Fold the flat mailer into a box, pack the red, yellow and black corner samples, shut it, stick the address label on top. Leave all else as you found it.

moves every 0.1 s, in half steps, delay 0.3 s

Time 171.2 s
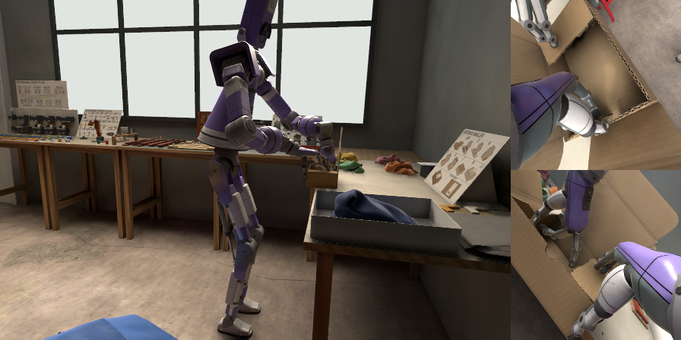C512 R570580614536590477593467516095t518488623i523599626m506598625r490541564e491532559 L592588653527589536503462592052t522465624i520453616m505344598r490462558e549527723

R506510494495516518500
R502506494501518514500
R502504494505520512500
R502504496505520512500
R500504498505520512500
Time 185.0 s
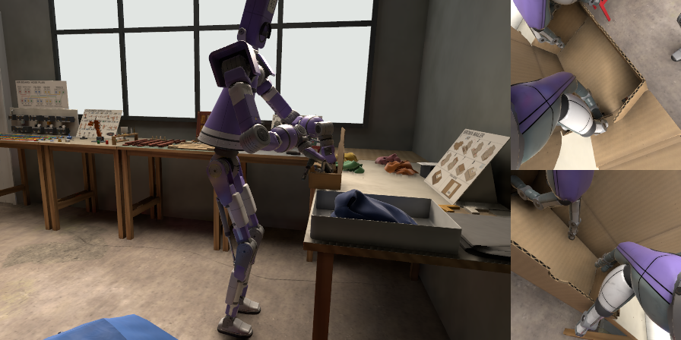C512 R569586610491594467597500475096t514489623i524603625m507603625r490540565e500539574 L591588652527588538505459591053t522464624i520451617m501342595r490462558e550527721

Rr499501501
Rt503504501
Rm501501500
Rt503504501
Rr500502501
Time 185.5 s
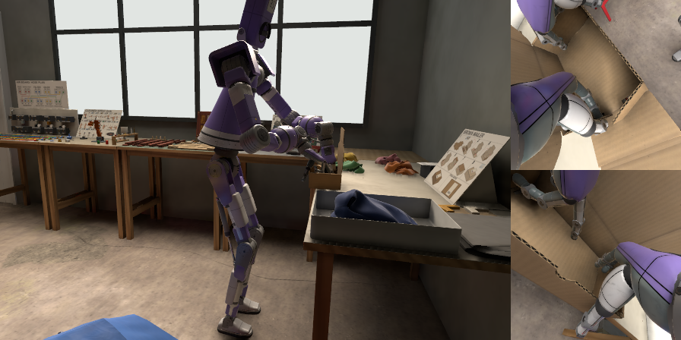C512 R569587611491594466597500475096t513490624i524603625m505601625r490540566e500539575 L591588652527588538505459591052t522464624i520451617m501342596r490462558e550527721

Rt502503501m501499500 Lt500493497i500504499m504513514r500499504
R501500488504498502500t501502501i500495500m501493500r501501501 Lt493508501i503481509m505558530r500498508
R503484486504492502500t500501500i500489500m500488500r501500501 Lm506564530
R505462490510492501500i500489500m500488500 L499520514518498501500t495508501
R504446500520494501500t499500500i500490500m500489500e500482468 L501516520516498501500
R505436514524490499500t500499500i500496500m500495500 L501510516518498503500t499502500
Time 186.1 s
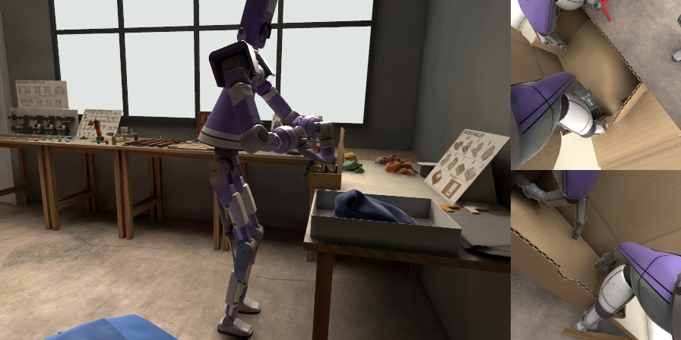C512 R569587610491594467597501477090t515493624i524599626m507598625r490540566e500539573 L591587651527589537505460592057t518467624i522441623m500348601r490461564e550527721

R509430519526482496500i500496500m500496500 L500500504520496503500t500503500m505521505
R513440515522474497500t500502501i500501500m500499500 L501484484522492503500m502512502
R516452507516468495500t500522503i500492500m499490499r500500498 L500472472524490501500m500513501
R516474507510464497500t500503500i500498500m500499500r499500500 L496456470520492501500t500501500m500512500
R519490511508460498500t500503498i500499499m500502500 L491438477m500512500
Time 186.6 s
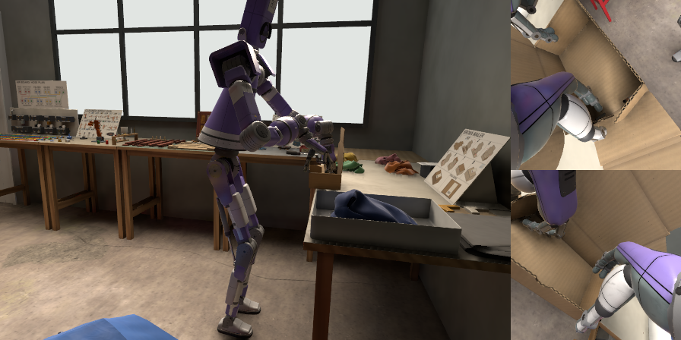C512 R570572612496598482599502489078t515493624i524587626m507585625r490540566e500534565 L591586652526587541504457590040t515474625i523432626m506406625r490460566e552527719

R517502513506460500500t500500498r500500501 L488440497496500506500m500512500
R517506513506460502500t500507499 L483454519485504515500m500512500
R515512515504460502500t500510500i500494500m500495499r500500499 L484476537477506521500m500513500
R517512517504460502500t500499500i500500501m500501500r501500500 L488486543473508524500t500496499i500503499m500501499
R515516517504460502500t500501500m500501501r500500501 L493492550473508526500t502478494i499513497m499506497r500499498
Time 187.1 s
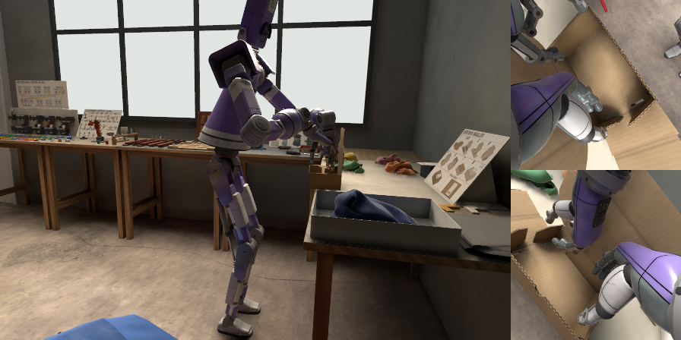C512 R575567615503599489597500522066t515504625i524585625m506584625r490540566e501528558 L589573648522585548502450587031t515475625i523432626m506426626r490460566e555524715

R515518515504462502500m500503501r500500501 L495492554473506524500t500497500i500504500m500504500r500499500
R511536511502468502500 L498502562479504519500t499500501i501502501m500503501
R509554510502476502500 L504514566489502511500m500502501r500500501
R504572506502486500500e503508510 L505518550496502504500t501487496i499507498m500506497r500500499
R502580502 Lt500501500i499500500m500501500r500501500
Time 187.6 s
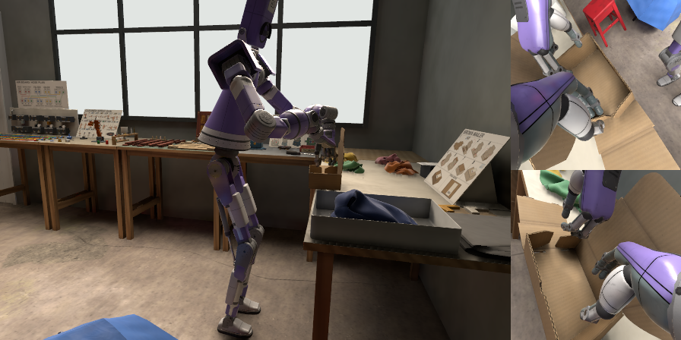C512 R579571619504600493584500554061t515509625i524584626m506584626r490540566e505524556 L586569659506596526515473595012t516465623i523439625m506437625r490459566e550522732

R498574500 Lt500503501i500498500m500499501
R498558500500500500500
R498540500
R500532500
R498526500
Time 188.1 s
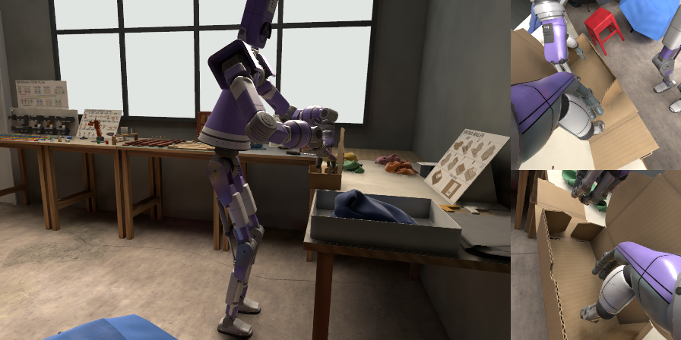C512 R580588620504600494579500562061t515509625i524584626m506585626r490540566e505528559 L587571667504597523517477596013t515467624i523439625m506439625r490460566e548521737

hold
R494526496i501504500
Rt501503500i501505500
hold
Rt501504500i502506500
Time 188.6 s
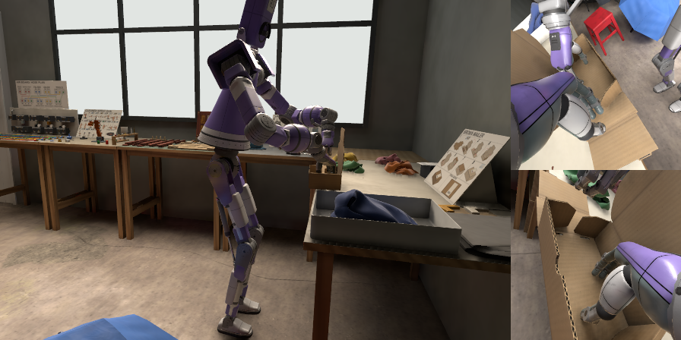C512 R581591621505600495579499562061t514507624i523581625m506585626r490540566e505528560 L586572667504597523517476596014t515468624i524439625m506438625r490460566e548521737

hold
Ri502506500
Rt501504501i502506501
Rt501505501i502507501 L504498502
hold
Rt501505500i502508500 L504500500
hold
Ri502508500
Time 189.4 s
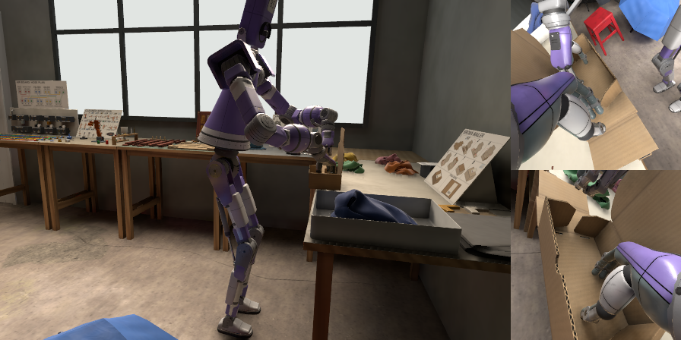C512 R581591621505600495579499562060t515509624i524583625m506585626r490540566e505528560 L587571667504597523517476596014t515468624i524439625m506438625r490460566e548521737

Ri502508500 L504506500
L504528496498498500500
Rt501505501i502509501 L503546490496498500500
L503548482
Ri502509500 L502538474498500500500
Rt501505500 L498524468
Ri502510500 L496512468
